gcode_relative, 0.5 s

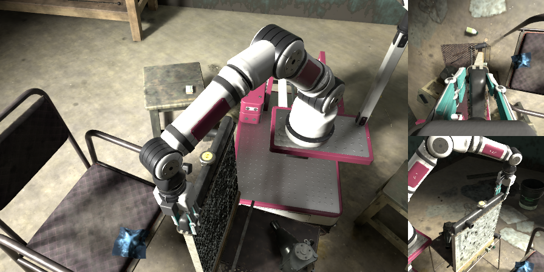R 839 -338 876, 5 18 -98, -16 -97 -19, 42. Camera 1231 -218 1696, -63 -12 -77, -17 98 -1

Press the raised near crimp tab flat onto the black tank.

G91 G1 X0.6 Y-0.4 Z10.8 A-0.1 B0.0 C0.1 S43.9
